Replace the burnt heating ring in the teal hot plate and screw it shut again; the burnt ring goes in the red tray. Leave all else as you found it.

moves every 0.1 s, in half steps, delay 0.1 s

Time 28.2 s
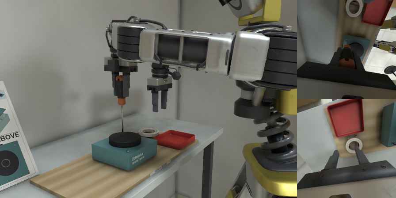C512 R511568505500600500442500419050e566509552 L475547474500600500574500433033e490503404

L499498503500610500500
L498500501500612500500e502496506
L501500502500612500500
L501498502500614500500
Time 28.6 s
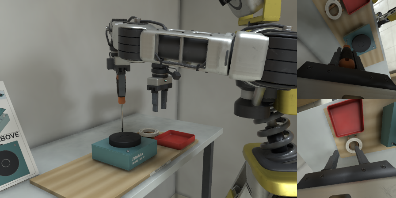C512 R511568505500600500442500419050e566508552 L475547474500600500501500400033e491503405

L501500502500614500500
L501500502500614500500e502498499
L503500501502614499500
L503498501502614499500
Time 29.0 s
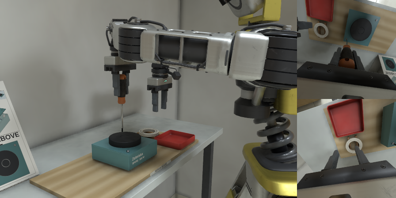C512 R511568505500600500442500419050e566508552 L475546475500600500424500435033e491503405

L502500499500614500500
L503500501501614502500e500496496
L503500501501614502500
L502498499500614500500
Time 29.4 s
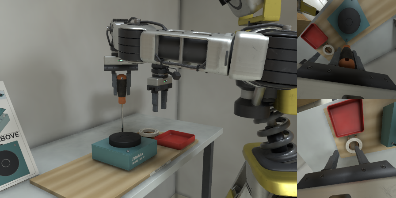C512 R511568505500600500442500419050e566509552 L476546475500600500401500516033e491503405

L502500499500614500500
L501500497500614500500e498498494
L501500497500614500500
L499500498500614500500
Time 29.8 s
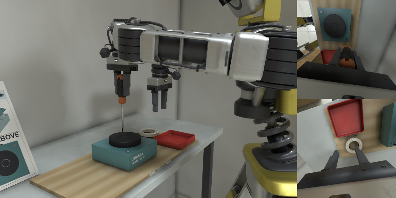C512 R511568505500600500442500419050e566509552 L476546474500600500448500586033e490504405

L499500498500614500500
L499500498502614499500e498496497
L499500498502614499500
L499502498501606502500
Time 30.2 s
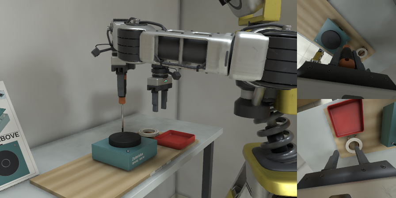C512 R511568505500600500442500419050e566508552 L476547474500600500532500595033e490504404

L500508500501566502500
L500512500500522500500
hold
L500508500500500500500
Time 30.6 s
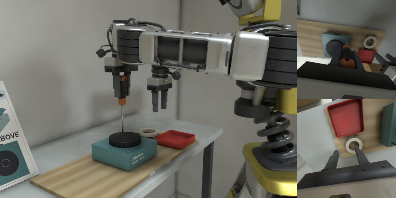C512 R511568505500600500442500419050e566508552 L476547474500600500567500575033e490505404

hold
hold
L500508500499450498500
L501508502499402498500e501500502
L501508502499386498500e501498502
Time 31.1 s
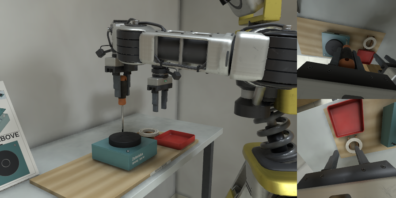C512 R511568505500600500442500419050e566508552 L476547474500600500546500589033e490504404

L501508502499384498500e500502504
L501508502500384500500e499502503
L499506503500384500500
L499506503499384498500
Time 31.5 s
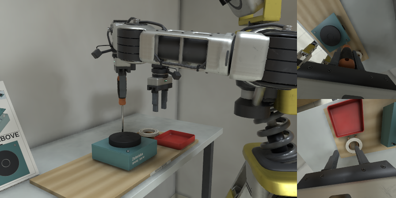C512 R511568505500600500442500419050e566509552 L476547474499600500463500593033e490504404

L499506503499384498500
L499506503500384500500
L498506501500384500500e499498498
L498506501500382500500
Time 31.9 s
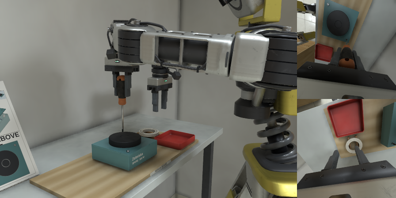C512 R511568505500600500442500419050e566509552 L476547475500600500405500532033e491504405

L498506501500382500500
L497506502500384500500
L497506502500384500500e501500497
L497506499500384500500
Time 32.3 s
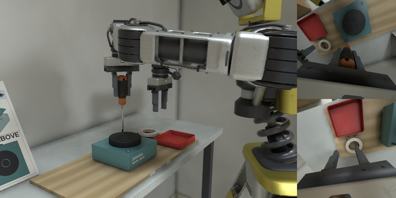C512 R511568505500600500442500419050e566508552 L476547475500600500414500448033e491504405

L497506499500384500500
L497506499500382500500
L497506499500382500500e498498501
L499506498500384500500
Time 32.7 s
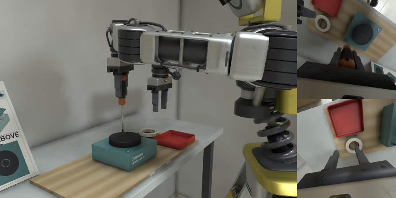C512 R511568505500600500442500419050e566509552 L475547474500600500485500401033e491504405

L499506498500384500500
L499506498500384500500
L499504498500390500500e497498499
L500498500500432500500
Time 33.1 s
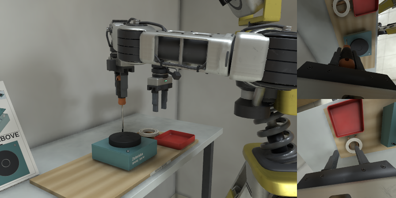C512 R511568505500600500442500419050e566509552 L475547474500600500565500424033e490504404

L498492501500482500500
L498490501500542500500
L498494501500590500500
L501500502500610500500
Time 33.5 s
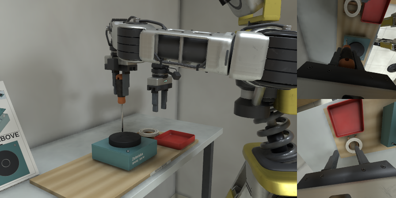C512 R511568505500600500442500419050e566508552 L475546474500600500561500421033e490504405

L501500502500614500500e502496503
L501500502500614500500
L501498502500614500500
L501500502500614500500
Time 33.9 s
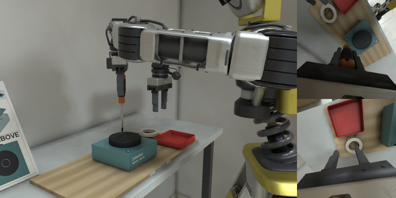C512 R511568505500600500442500419050e566509552 L475546475500600500480500402033e491504405

L501500502500614500500e502496499
L503500501502614499500
L502498499502614499500
L502500499500614500500
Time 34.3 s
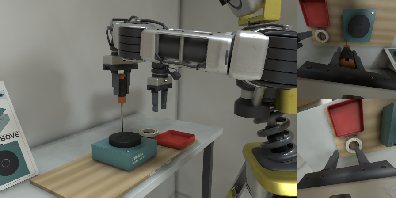C512 R511568505500600500442500419050e566508552 L476546475501600500412500452033e491504405

L503500501501614502500e499496503
L503500501501614502500
L501500497500614500500
L501500497500614500500
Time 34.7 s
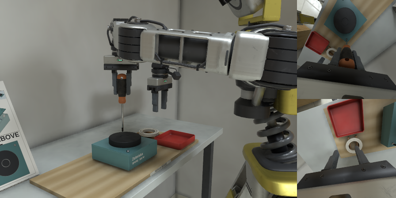C512 R511568505500600500442500419050e566509552 L476546475500600500407500537033e491504405

L500500500500614500500e501494497
L500500500500614500500
L501498497502614499500
L499500498502614499500
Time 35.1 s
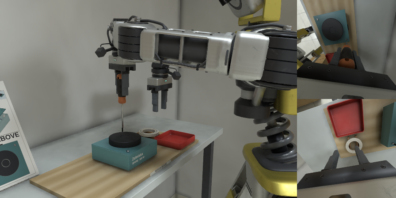C512 R511568505500600500442500419050e566509552 L476546474500600500468500595033e490504405

L499500498500614500500
L499500498501614502500e498496497
L499502498501606502500
L499508498500566500500
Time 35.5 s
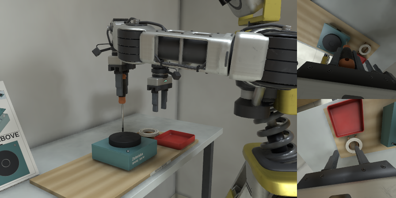C512 R511568506500600500442500419050e566508552 L476546474500600500551500586033e490504404

L500512500
L500508500
L500506500500500500500
hold
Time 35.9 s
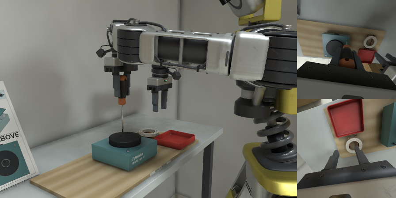C512 R511568505500600500442500419050e566508552 L476547474500600500567500575033e490505404

hold
L500506500500450500500
L501506502500402500500
L499506503500386500500e500500504
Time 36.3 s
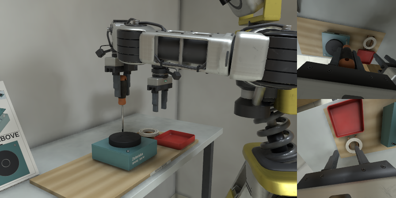C512 R511568505500600500442500419050e566508552 L476547474500600500546500589033e490505404

L499506503500384500500
L499506503500384500500
L499506503500384500500e501500497
L499506503500384500500
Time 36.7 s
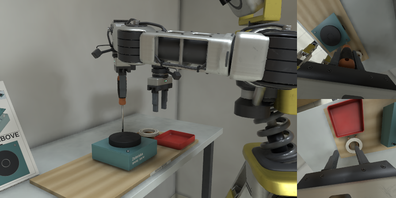C512 R511568505500600500442500419050e566509552 L476547474500600500463500593033e490504405

L498506501500384500500
L497506502500384500500
L497506502500382500500e500500500
L497506502500382500500
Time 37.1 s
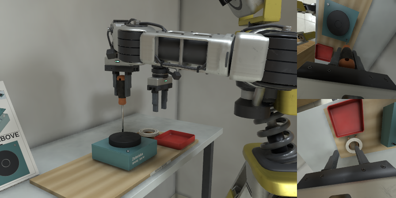C512 R511568505500600500442500419050e566509552 L476547475500600500405500532033e491505405

L497506502500384500500
L497506502500384500500
L498506501500384500500e499498498
L497506499500384500500
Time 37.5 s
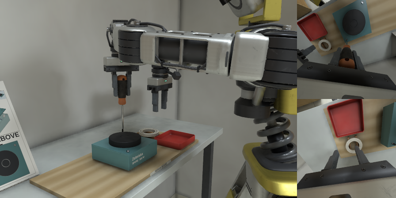C512 R511568505500600500442500419050e566509552 L476547475500600500415500448033e491504405

L497506499500384500500
L497506499500382500500
L497506499498382501500e500500500
L499506498498384501500
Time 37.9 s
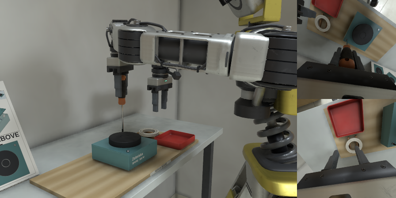C512 R511568505500600500442500419050e566509552 L475547475500600500485500401033e491504405

L499506498500384500500
L499506498500384500500e497500499
L499504498500392500500
L499498498500432500500
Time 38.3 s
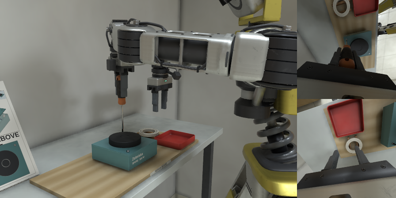C512 R511568505500600500442500419050e566509552 L475547474500600500565500424033e490504405

L500492500500482500500
L498490501500542500500
L499494503500590500500
L499500503500610500500
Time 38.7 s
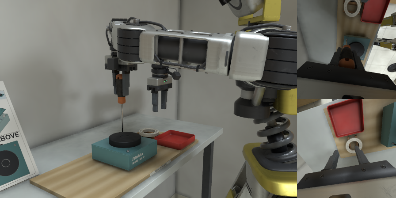C512 R511568505500600500442500419050e566509552 L475546474500600500561500421033e491504405

L501500502500614500500e502496499
L501500502500614500500
L500500500501612502500
L501500502500614500500
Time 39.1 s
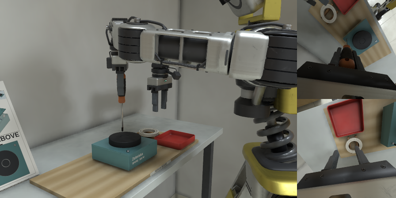C512 R511568505500600500442500419050e566508552 L475546475500600500479500402033e491504405

L501498502500614500500e502496503
L503500501502614499500
L502500499500614500500
L502500499500614500500e501496497
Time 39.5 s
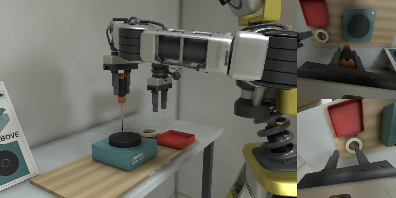C512 R511568505500600500442500419050e566509552 L476546475500600500412500453033e491504405

L503500501500614500500
L502498499500614500500
L502498499500614500500
L502500499502614499500
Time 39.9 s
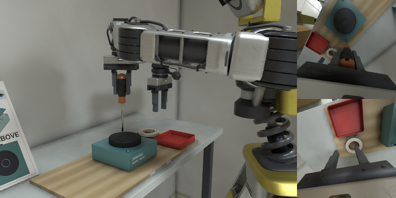C512 R511568505500600500442500419050e566509552 L476546475500600500407500537033e491504405

L500500500502614499500e499496498
L499500498501614502500
L499500498501614502500
L501500497500614500500
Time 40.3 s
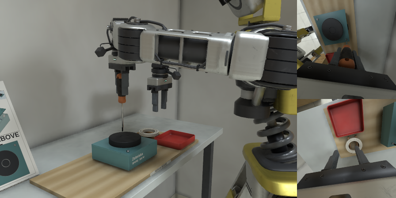C512 R511568505500600500442500419050e566509552 L476546474500600500468500595033e490504405

L499500498500614500500e500496496
L499500498500614500500
L499502498500606500500
L500508500502566499500
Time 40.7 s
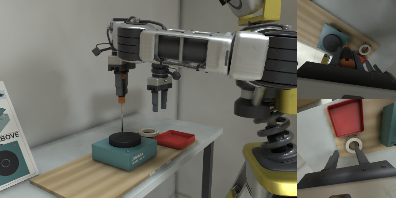C512 R511568505500600500442500419050e566508552 L476546474500600500551500586033e490504405

L500512500
L500508500
L500506500500500500500
hold
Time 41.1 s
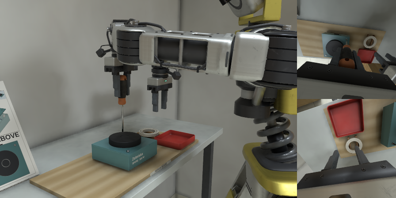C512 R511568505500600500442500419050e566508552 L476547474500600500567500574033e490505404

hold
L500506500500450500500
L501506502499402498500e501498502
L501506502499386498500
L501506502497384499500
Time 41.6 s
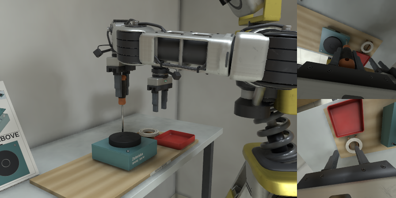C512 R511568505500600500442500419050e566509552 L476547474500600500527500596033e490504404

L501506502500384500500
L499506503500384500500
L499506503499384498500e502498503
L499506503499384498500
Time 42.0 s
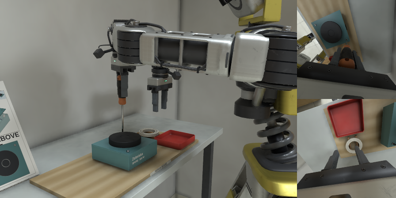C512 R511568505500600500442500419050e566509552 L476547474500600500444500583033e490505405

L499506503500384500500
L498506501500384500500
L498506501500384500500e499500503
L497506502500382500500
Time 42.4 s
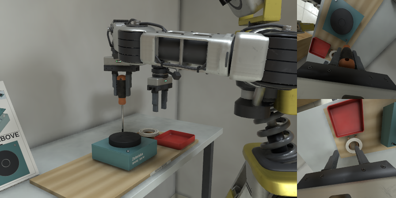C512 R511568505500600500442500419050e566509552 L476547475500600500401500511033e491505405

L497506502500382500500
L498506501500384500500
L497506499500384500500e498500497
L497506499500384500500
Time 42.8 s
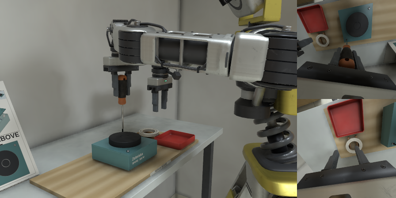C512 R511568505500600500442500419050e566509552 L476547475500600500428500431033e491505405

L497506499500384500500
L497506499500384500500
L497506499498384501500e500500496
L499506498498382501500
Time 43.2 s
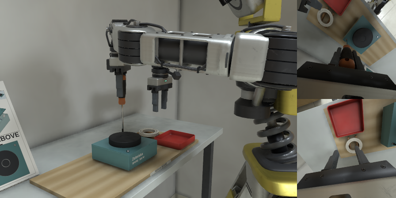C512 R511568505500600500442500419050e566509552 L475547474501600500506500400033e491505405

L499506498498382501500
L499504498500392500500
L499498498500432500500e498494501
L500492500500482500500
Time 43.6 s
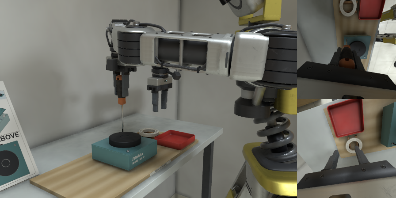C512 R511568505500600500442500419050e566508552 L475547474501600500576500435033e490505405

L498490501500542500500
L498494501501590502500
L499498503501610502500
L501500502500614500500e502496503
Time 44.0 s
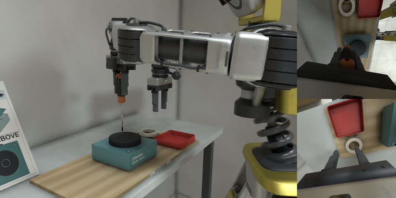C512 R511568505500600500442500419050e566508552 L475546474500600500543500410033e490504405

L501500502500614500500
L501500502500614500500
L501500502500614500500
L501500502500614500500e502496499
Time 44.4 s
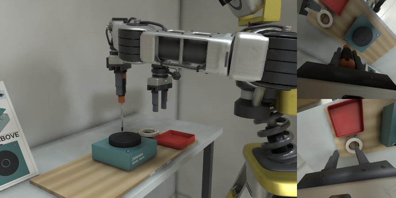C512 R511568505500600500442500419050e566509552 L475546475500600500459500409033e491504406

L503500501500614500500
L503498501500614500500
L503500501500614500500
L502500499500614500500e500496496
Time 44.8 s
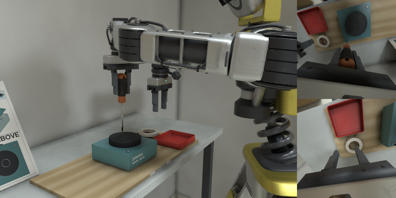C512 R511568505500600500442500419050e566509552 L476546475500600500404500473033e491504406

L502500499500614500500
L500500500502614499500
L502500499502614499500
L501500497501614502500e497496495
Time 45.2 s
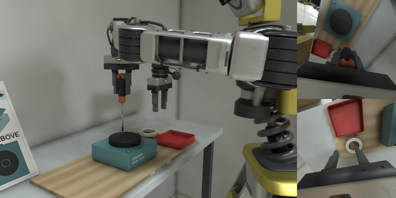C512 R511568505500600500442500419050e566509552 L476546475501600500417501556033e491504405

L501498497501614502500
L499498498500614500500
L499500498500614500500
L500500500500614500500
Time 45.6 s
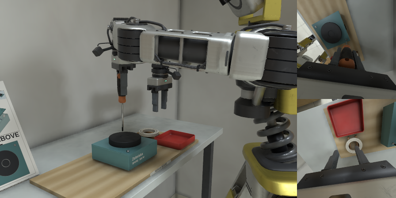C512 R511568505500600500442500419050e566508552 L476546474500600500489500599033e490504405

L499500498500614500500e500496500
L499502498502606499500
L499508498502566499500
L500512500
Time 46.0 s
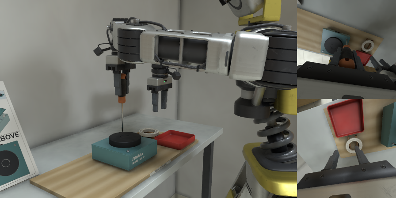C512 R511568505500600500442500419050e566509552 L476546474501600500564500577033e490505404

L500508500
L500506500
L500506500500500500500
hold
L500506500500492500500
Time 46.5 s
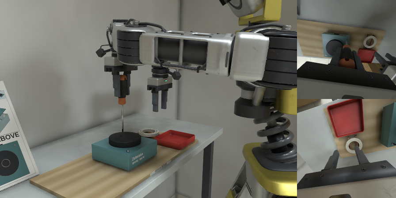C512 R511568505500600500442500419050e566508552 L476547474500600500567500574033e490505404

L500506500500450500500
L501506502500408500500e499498503
L499506503500388500500
L499506503500384500500
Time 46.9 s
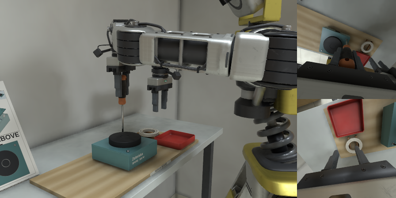C512 R511568505500600500442500419050e566509552 L476547474500600500527500596033e490505404

L499506503500384500500
L499506503500384500500e500500500
L499506503500384500500
L498506501500384500500
